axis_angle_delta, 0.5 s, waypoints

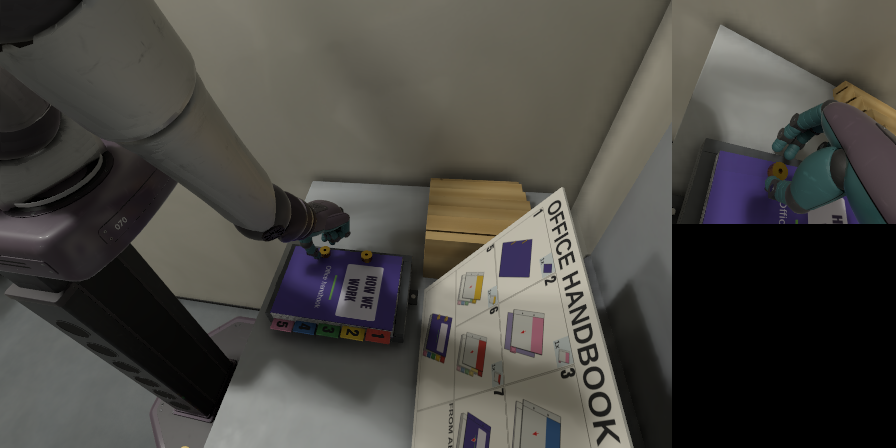R 344 139 68, -1 1 -100, 31 95 1, 26, tips 15 26 124, 24 67 126, 6 67 125, -10 40 66, -21 39 60. Base. Camera 535 -267 586, -25 64 -72, 97 22 -13

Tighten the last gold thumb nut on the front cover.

position: 0.4 -0.7 0.0; rotation: -0.01 -0.02 1.00 47.9; gripper: 2.6; thumb: -0.1 0.1 0.0; index: 0.0 0.0 0.0; middle: 0.0 0.0 0.0; ring: 0.0 0.0 0.0; little: 0.1 0.0 0.0
base: 0.0 0.0 0.0
